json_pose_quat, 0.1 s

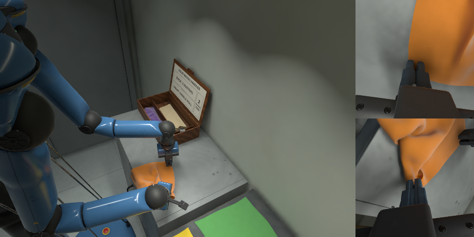R 387 -186 46, 37 40 -84, 57 62 54, 2. L 482 -21 14, 1 -1 -100, -93 36 -1, 6. Base. Camera 178 -635 880, 38 66 -65, 87 -50 0
{"right": {"position": [0.387, -0.186, 0.046], "rotation": [0.106, 0.348, 0.894, 0.262], "gripper": 0.002}, "left": {"position": [0.482, -0.021, 0.014], "rotation": [0.000, -0.565, 0.825, -0.009], "gripper": 0.006}, "base": [0.000, 0.000, 0.000]}

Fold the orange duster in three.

{"right": {"position": [0.388, -0.187, 0.046], "rotation": [0.102, 0.349, 0.894, 0.262], "gripper": 0.000}, "left": {"position": [0.480, -0.021, 0.012], "rotation": [-0.002, -0.565, 0.825, -0.006], "gripper": 0.007}}
